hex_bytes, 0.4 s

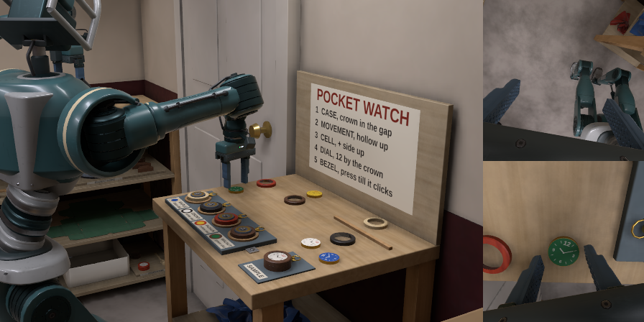R -22 534 1582, 0 100 0, -75 0 -66, 54. L -498 275 1682, 0 100 0, 70 0 -72, 110. Base. Camera 564, 0 29 96, 100 1 0

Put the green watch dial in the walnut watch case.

8087FC8BA7F98027F9B51800800800800800800000800800800
